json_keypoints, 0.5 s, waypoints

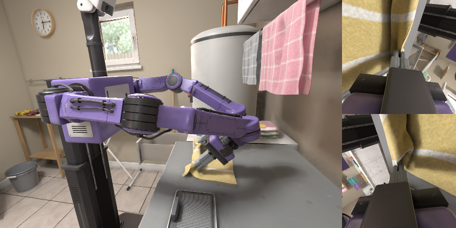R 481 -118 896, -74 1 -68, 68 -2 -74, 2. L 485 74 895, -74 2 -68, -68 1 74, 5. Base. Camera 508 -629 1222, -22 94 -25, 98 21 -6
{"right": {"points": [569.2, -119.6, 977.4, 473.2, -117.9, 904.5, 488.3, -118.2, 888.0]}, "left": {"points": [573.5, 72.2, 976.6, 476.6, 74.2, 904.7, 493.7, 73.8, 886.1]}, "base": [0.0, 0.0, 0.000]}

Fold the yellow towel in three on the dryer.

{"right": {"points": [533.4, -120.5, 1022.8, 442.5, -118.9, 943.9, 456.8, -119.2, 929.9]}, "left": {"points": [537.0, 74.9, 1022.6, 443.8, 76.6, 945.8, 463.1, 76.1, 927.1]}, "base": [0.0, 0.0, -0.001]}
